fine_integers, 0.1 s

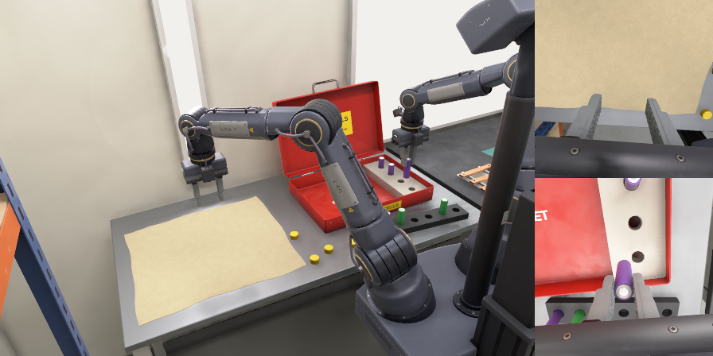R 445 -162 149, 0 0 -100, -3 -100 0, 20. L 422 515 225, 0 0 -100, -1 -100 0, 50. Base. Camera -533 676 826, 82 -28 -50, -37 -93 -8
44456,-16203,14884,-31409,444,64,1987,42176,51454,22502,31382,-165,8,5050,0,0,0

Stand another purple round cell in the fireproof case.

48461,-18148,14719,-31417,33,-56,0,42157,51441,22506,31381,-166,0,5050,0,-6,-1
